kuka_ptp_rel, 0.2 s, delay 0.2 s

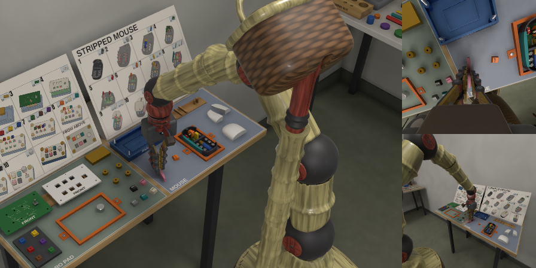R joints -10 9 27 99 0 45 18, 548 95 33, 0 -1 -100, -13 -99 1, 7. Torso joints 46. Base. Camera -541 790 1327, 59 -46 -67, -57 -82 6

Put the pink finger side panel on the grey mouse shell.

PTP_REL {A1 1.32, A2 -1.40, A3 -1.04, A4 0.01, A5 0.17, A6 1.88, A7 -2.94}
GRIP(0.0)
